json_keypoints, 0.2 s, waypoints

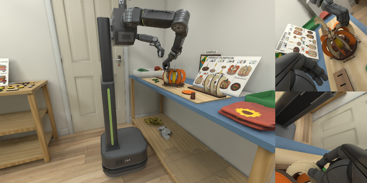R 411 -90 948, 29 19 -94, -79 60 -12, 0, tips 29 40 101, 22 50 106, 4 32 97, -8 36 47, -18 35 43. L 488 216 1062, 0 0 -100, -34 94 0, 18, tips 13 -24 104, 20 -55 106, 6 -54 105, -8 -34 55, -18 -33 50. Base. Camera -157 -1121 1088, 26 92 -28, 96 -28 -1
{"right": {"points": [376.6, -112.8, 1061.1, 419.3, -96.5, 949.7, 403.5, -84.4, 947.2], "thumb": [28.6, 40.2, 100.9], "index": [21.8, 50.4, 105.7], "middle": [4.2, 31.9, 96.7], "ring": [-8.3, 35.9, 46.8], "little": [-18.1, 34.9, 42.7]}, "left": {"points": [488.1, 216.1, 1182.2, 481.4, 233.8, 1062.2, 494.2, 198.1, 1062.3], "thumb": [12.8, -24.1, 104.3], "index": [19.8, -54.9, 105.7], "middle": [5.7, -54.5, 105.4], "ring": [-8.4, -34.0, 55.4], "little": [-17.7, -33.2, 49.8]}, "base": [0.0, 0.0, 0.000]}

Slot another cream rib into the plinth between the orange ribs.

{"right": {"points": [379.1, -108.1, 1057.2, 426.8, -90.3, 948.1, 410.2, -79.8, 944.4], "thumb": [19.2, 68.4, 82.7], "index": [15.8, 28.3, 95.6], "middle": [4.3, 31.4, 96.3], "ring": [-8.5, 35.3, 47.4], "little": [-17.5, 34.0, 43.6]}, "left": {"points": [490.4, 217.2, 1181.2, 482.9, 235.2, 1061.2, 496.2, 199.1, 1061.1], "thumb": [12.8, -23.9, 104.2], "middle": [5.6, -54.9, 105.4], "ring": [-8.4, -34.6, 55.2], "little": [-17.5, -33.3, 49.8]}, "base": [0.1, -0.1, 0.000]}
